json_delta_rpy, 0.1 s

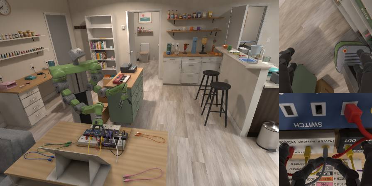R 667 -103 860, 35 -36 -86, 73 69 0, 126, tips 18 -83 142, 18 82 143, -18 8 144, -18 -11 145. L 363 386 853, 0 0 -100, 0 -100 0, 126, tips 18 74 147, 18 -74 147, -18 -74 147, -18 74 147. Base. Camera 1777 -420 1775, -73 53 -43, 60 80 -4

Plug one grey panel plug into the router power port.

{"right": {"position": {"x": 1.2, "y": -0.2, "z": -1.1}}}
